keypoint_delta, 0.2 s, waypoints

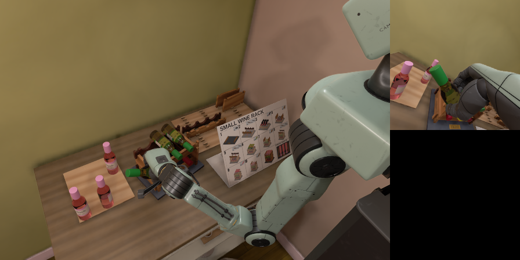R -112 779 573, -17 95 28, -34 -32 88, 39, tips 20 27 149, 30 86 150, 8 85 150, -14 52 67. Base. Camera 1012, 4 70 72, 100 -6 0

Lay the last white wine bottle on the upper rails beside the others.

R494490507516497517515508487t502533490i498484496m500484495r500500500
